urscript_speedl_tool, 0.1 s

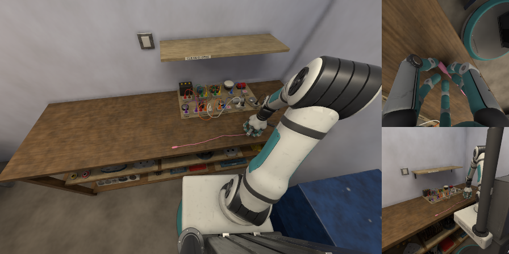R 390 695 456, -2 100 0, -99 -2 -15, 38, tips 0 -37 147, 18 -6 147, 13 18 147, -13 18 147, -18 -6 147. Base. Camera 724, 0 81 58, 100 0 0

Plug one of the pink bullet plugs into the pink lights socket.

speedl(in_tool([0.003, 0.000, 0.019, 0.00, 0.00, 0.00]), a=5)
rq_move(193)
set_thumb([0.000, 0.000, 0.000])
set_index([0.000, 0.000, 0.000])
set_middle([0.000, 0.000, 0.000])
set_ring([0.000, 0.000, 0.000])
set_little([0.000, 0.000, 0.000])
set_base([0.000, 0.000, 0.00])
